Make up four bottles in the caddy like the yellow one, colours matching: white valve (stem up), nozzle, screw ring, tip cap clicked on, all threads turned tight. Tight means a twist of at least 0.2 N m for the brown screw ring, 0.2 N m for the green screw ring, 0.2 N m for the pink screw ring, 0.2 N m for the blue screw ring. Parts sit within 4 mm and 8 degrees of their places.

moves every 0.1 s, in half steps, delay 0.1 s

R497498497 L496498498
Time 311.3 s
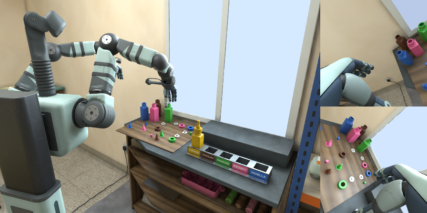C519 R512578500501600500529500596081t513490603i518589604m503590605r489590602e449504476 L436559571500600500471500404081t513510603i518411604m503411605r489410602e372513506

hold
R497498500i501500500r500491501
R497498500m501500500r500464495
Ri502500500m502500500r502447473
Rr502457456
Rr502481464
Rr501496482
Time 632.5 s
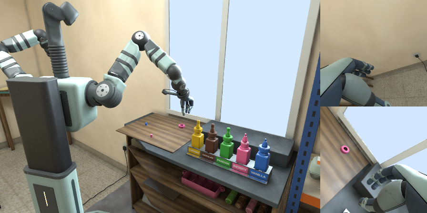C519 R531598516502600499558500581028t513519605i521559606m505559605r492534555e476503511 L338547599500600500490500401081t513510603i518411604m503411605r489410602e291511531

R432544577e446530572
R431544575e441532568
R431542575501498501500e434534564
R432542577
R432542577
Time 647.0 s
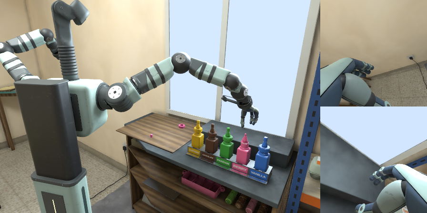C519 R604601483501600500587500549052t512507604i520572606m505572605r492534555e522525477 L353547588499600500490500401081t513510603i518411604m503411605r489410602e306511519

R440520591500482500500
R436524587500482500500
R430526584500482500500
R429526582501482499500
R429526582503484500500e462504559
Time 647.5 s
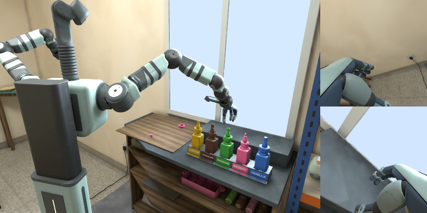C519 R587608510501600499577500564053t512507604i520572606m505572605r492534555e512522497 L353547588499600500490500401081t513510603i518411604m503411605r489410602e305511519

R429528582501482501500
R430528584500482500500
R430526584500482500500
R429526582500482500500
R430528581500484500500
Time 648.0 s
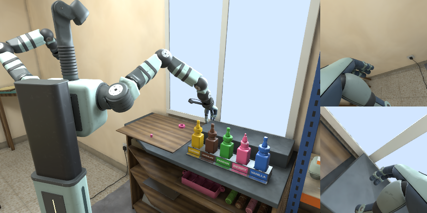C519 R568616533501600500565500576053t512507604i520572606m505572605r492534555e501524511 L353547588499600500490500401081t513510603i518411604m503411605r489410602e305511518

R430528584500484500500
R430528584500482500500
R430528581500482500500
R430530581500482500500
R433530581501482501500
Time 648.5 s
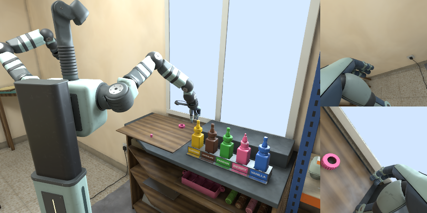C519 R551624554501600500553500585053t512507604i520572606m505572605r492534555e492527519 L353547588500600500490500401081t513510603i518411604m503411605r489410602e305511518

R441534571501482501500
R451536556501484499500
R469536534501484499500
R485534516500484500500
R497520503500490500500
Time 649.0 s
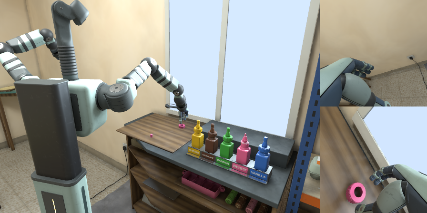C519 R536634572501600500538500593053t512507604i520572606m505572605r492534555e487537526 L352547588500600500490500401081t513510603i518411604m503411605r489410602e305511518

R500506497
hold
hold
hold
hold
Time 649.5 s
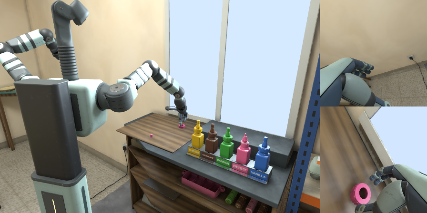C519 R536636572501600500535500594053t512507604i520572606m505572605r492534555e488538526 L352547588500600500490500401081t513510603i518411604m503411605r489410602e305511518

R501498499
R503500500
hold
hold
hold
R500510497t500505500i500497500m500497500
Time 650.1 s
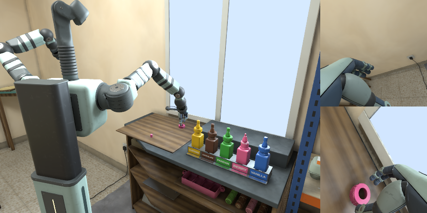C519 R536636572501600500535500594053t512507604i520572606m505572605r492534555e488538526 L353547588500600500490500401081t513510603i518411604m503411605r489410602e305511518

R499522499501498501500t500506500i500496500m500495500
R499524499t500506500i500496500m500495500
R499516499t500505500i500495500m500495500
R500508497t500504500i500495500m500495500
Rt500504500i500495500m500495500
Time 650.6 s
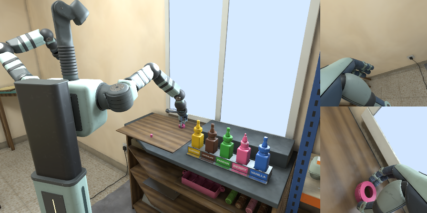C519 R536641572500600501534499594041t512513604i520567606m505567605r492534555e489541526 L353547588500600500490500401081t513510603i518411604m503411605r489410602e305511518

Rt500499500i500494500m501500500
Rt501503500i500498500m500499500
Rt501511499i499496499m500496499r500500499
Rt502518497i499494499m499492498r500500497
Rt501518496i499492498
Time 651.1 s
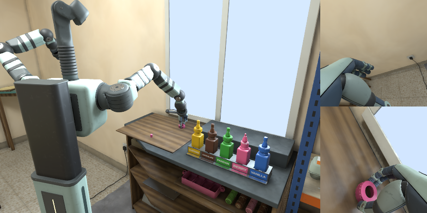C519 R536641572500600501534499594037t513515605i520564606m505564605r492534555e489542526 L353547588500600500490500401081t513510603i518411604m503411605r489410602e305511518

Rt501518496i499490498m500491497
R500496497r500500498e493504504
R500482492r500500498
R501464486m500491498r500500498
R502436479
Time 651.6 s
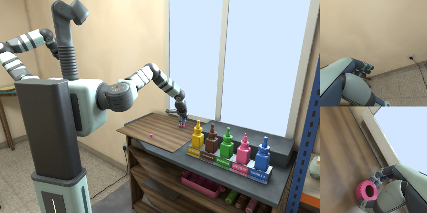C519 R536639571500600501534499594035t513516604i520564605m505563605r492534551e488539526 L353547588500600500490500401081t513510603i518411604m503411605r489410602e305511518

R504416472r500500498
R504400466
R504394463
R507392463r500501499
R506396465
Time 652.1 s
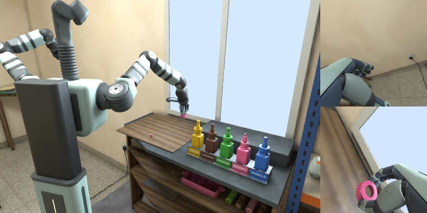C519 R537615564500600501534499594035t513516604i520564605m505563605r492534549e484519519 L352547588500600500490500401081t513510603i518411604m503411605r489410602e305511518

R504412469
R502432476r500501499
R503462486
R502486496
hold
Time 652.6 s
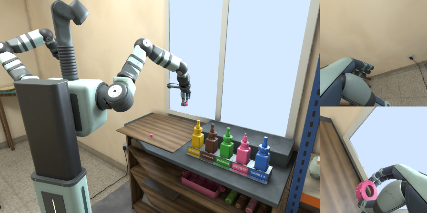C519 R538597558500600501534499594035t513516604i520564605m505563605r492536547e481510513 L352547588500600500490500401081t513510603i518411604m503411605r489410602e305511518

hold
R500500497 B500499499
B499494491
B496485477
B493474461
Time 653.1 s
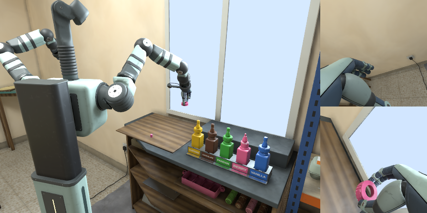C519 R541597555501600500536500593035t513516604i520564605m505563605r492536547e486510509 L355548588500600500488500401081t513510603i518411604m503411605r489410602e310511520

B491465448
B489459438
B488455432
B487455430
B488458434
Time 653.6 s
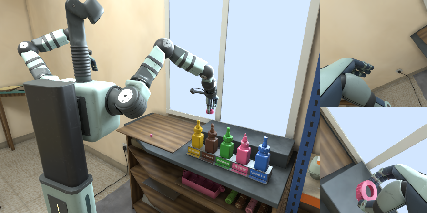C519 R574597516500600500553500585035t513516604i520564605m505563605r492536547e508510484 L398547584499600500469500405081t513510603i518411604m503411605r489410602e337511526

B489463442
B492469454
B495479468
B498490484
hold
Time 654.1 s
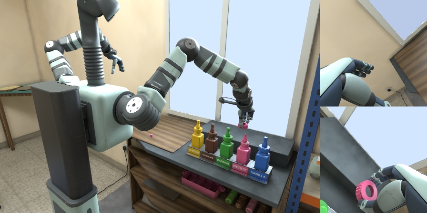C519 R598597469500600501569499572035t513516604i520564605m505563605r492536547e527510451 L440547570499600501451500413081t513510603i518411604m503411605r489410602e368511527

hold
hold
Rt500517496
hold
hold
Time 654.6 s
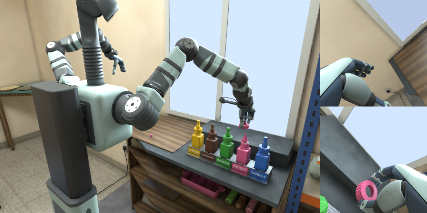C519 R597597470501600500569499572035t512516604i520564605m505563605r492536547e527510451 L438548572500600500451500413081t513510603i518411604m503411605r489410602e368511527

hold
hold
hold
R497486497500466500500
R496476490500430500500
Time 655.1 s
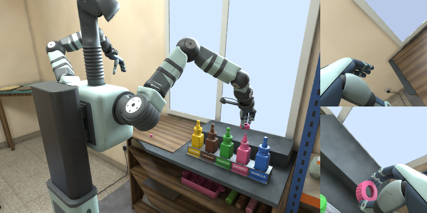C519 R597597470500600500567500574035t511515604i520563605m505563605r492536547e529510449 L439547572500600500451500413081t513510603i518411604m503411605r489410602e368511527

R494480464500416500500
R489490444500416500500
R484502441501416501500e563530403
R485508451501416501500e558536392
R489506464501416499500e553550399
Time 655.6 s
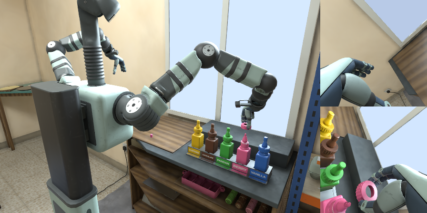C519 R595594460499600500497500600035t511515604i520563605m505563605r492536547e545517426 L439547571500600500451500413081t513510603i518411604m503411605r489410602e368511527

R491506473500422500500e546562420
R494502484500452500500e529544454
hold
R494498500
Rt502518497
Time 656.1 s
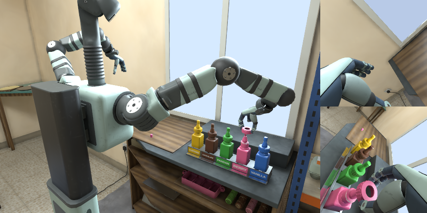C519 R594595455500600501454499589035t511515604i520563605m505563605r492536547e551525415 L439547571500600500451500413081t513510603i518411604m503411605r489410602e368511527

hold
hold
hold
R496500498
hold
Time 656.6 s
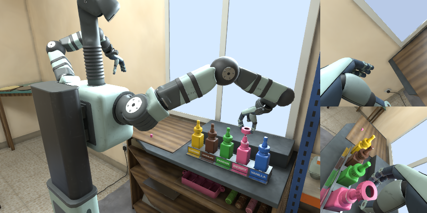C519 R594595455499600501454499589035t512515605i520563605m505563605r492536547e551525415 L439547571500600500451500413081t513510603i518411604m503411605r489410602e368511527

hold
hold
R496512501
R496526501
R497534500
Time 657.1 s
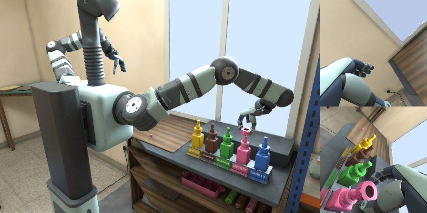C519 R593598456499600501454499589035t512515605i520563605m505563605r492536547e551526416 L439547571500600500451500413081t513510603i518411604m503411605r489410602e368511527

R497536500
R496534498t503518496
R497530497
R499524499
R497518500
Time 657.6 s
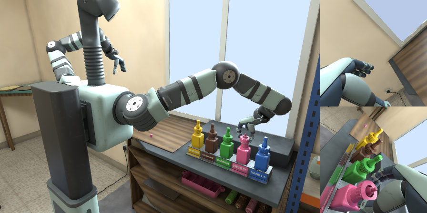C519 R593607455500600501454499589035t513515605i520563605m505563605r492536547e553530418 L439547571500600500451500413081t513510603i518411604m503411605r489410602e368511527

hold
hold
R499502499500528500500
R499502499500560500500
R497500497500588500500
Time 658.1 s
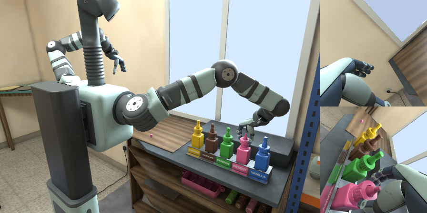C519 R593608455500600501473499596035t513515605i520563605m505563605r492536547e550524421 L439547571500600500451500413081t513510603i518411604m503411605r489410602e368511527

R497500497500606500500
R499500496499614499500
R499500496497616500500
R497500497500616500500
R497500497500616500500
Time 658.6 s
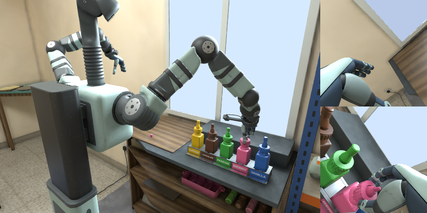C519 R593608454500600499568500573035t512515605i520563605m505563605r492536547e535507433 L439547571500600500451500413081t513510603i518411604m503411605r489410602e368511527

R497500497500614500500
R497500500499612499500
R497500500499612499500
R497500500500614500500t501518496m500492498
R499500499500616500500
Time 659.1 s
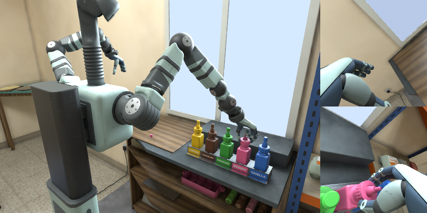C519 R593608455500600499598500479035t512515605i520563605m505563605r492536547e520508455 L439547572500600500451500413081t513510603i518411604m503411605r489410602e368511527

R499500499499618499500
R500500500499618499500
R500500500500616500500
R499500499500616500500
R497500497500616500500
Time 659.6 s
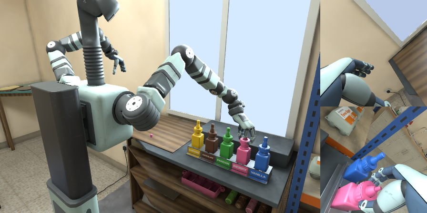C519 R593608455501600499538499407035t511515605i520563605m506563605r492536547e523517462 L439547572500600500451500413081t513510603i518411604m503411605r489410602e368511527

R497500497500614500500
R499500499501614501500
R499500499501614501500
R499500499501614501500
R499502499500614500500e556556443
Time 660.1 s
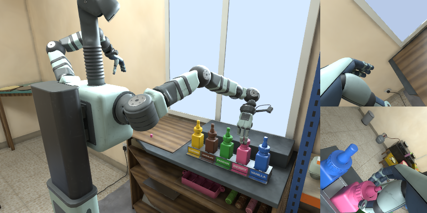C519 R593609455501600499428500430035t511515605i520563605m506563605r492536547e543541456 L439547571500600500451500413081t513510603i518411604m503411605r489410602e368511527

R499500499500612500500t503518496e549536435
R497500497501596501500
R497500500501576501500
R497500500501544501500
R497500500500516500500
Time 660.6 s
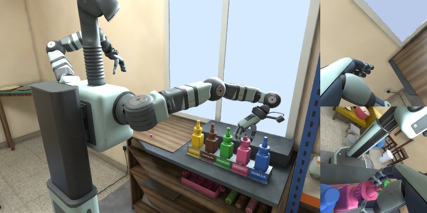C519 R593609454500600499400500500035t512515605i520563605m506563605r492536547e551547445 L439547571500600500451500413081t513510603i518411604m503411605r489410602e368511527

hold
hold
Rt502515497i499493499m499493498
R497500500501502501500t501506499i500497499m500497499
Rt500499500i500501500m500501500
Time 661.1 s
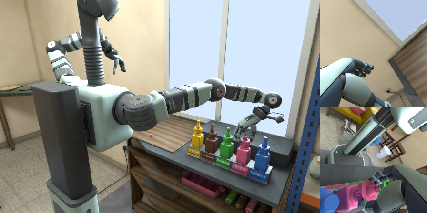C519 R593609454500600499400500504036t512515605i520564605m505563605r492536547e552548444 L439547571500600500451500413081t513510603i518411604m503411605r489410602e368511527

R496498498501498499500
R494500497501474499500i500501500m500501500
R494500497500444500500t500499500i500501500m500501500
R494500497499414499500t500498500i500503500m500503500
R496500498499394499500t500493500i500506500m500506500r500499502
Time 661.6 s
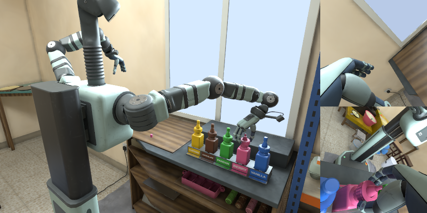C519 R593610454500600499406500466041t512512605i520566605m506566605r492536547e548544449 L439547571500600500451500413081t513510603i518411604m503411605r489410602e368511527

R497498497500386500500t500495500i500505500r500499504
R499496496500386500500r500498505
R499496496500386500500r500499505
R500498497500386500500r500499504
R502498496500384500500r500500503
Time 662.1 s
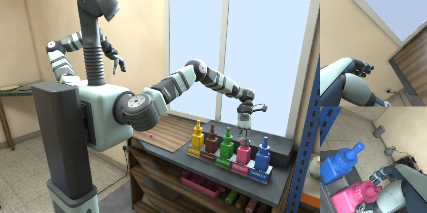C519 R593609454500600499485499401050t512508605i520571605m506571605r492534554e532528461 L439547571500600500451500413081t513510603i518411604m503411605r489410602e368511527

R502498496501384499500e427446527
R502498496501386499500
R500500497501386499500
R501500499500386500500
R503500500500384500500
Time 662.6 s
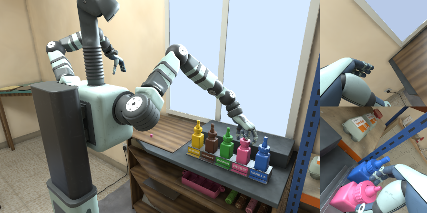C519 R593609454500600499580500440051t512507605i520571605m506571605r492534555e516514464 L439547571500600500451500413081t513510603i518411604m503411605r489410602e368511527

R504500499500384500500
R503500497501384499500t500501500
R501500499503388500500e555478430
R501500499500390500500
R503500500500388500500
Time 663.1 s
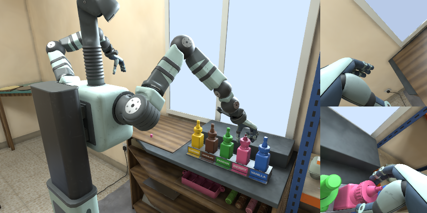C519 R593609455500600499592500539050t512508605i520571605m506571605r492534555e526508449 L439547571500600500451500413081t513510603i518411604m503411605r489410602e368511527

R503500500501384501500
R500500500501382501500
R499500499503382500500
R496500498501382499500
R496500498500384500500
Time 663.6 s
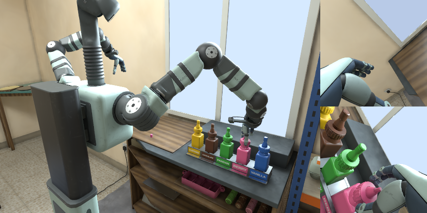C519 R593609456500600500510500600050t512508605i520571605m506571605r492534555e545518429 L439547571500600500451500413081t513510603i518411604m503411605r489410602e368511527

R496500498500402500500e553578451
R497500497500424500500e542566448
R497498497500456500500
R497496497500484500500
hold
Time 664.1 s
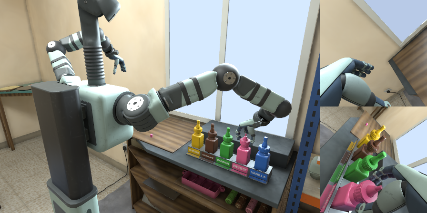C519 R593609456500600500453500588050t512508605i520571605m506571605r492534555e554531419 L439547571500600500451500413081t513510603i518411604m503411605r489410602e368511527

hold
hold
hold
Rt500503500i499496500m500497500
Rt500504500i499495500m500495500
Rt500504500i500495500m500495500
